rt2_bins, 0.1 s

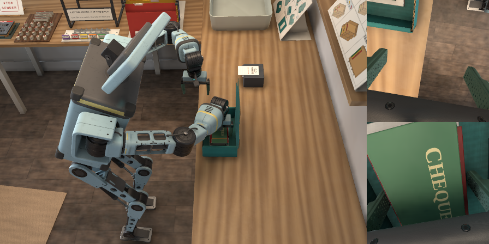R 519 93 777, 1 0 -100, 100 1 1, 107. L 402 237 932, 1 1 -100, -100 7 -1, 110. Base. Camera 522 -1133 2265, -10 66 -75, 100 7 -7

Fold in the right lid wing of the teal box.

0 128 128 145 128 128 128 8 136 129 138 118 128 130 93 128 128 128
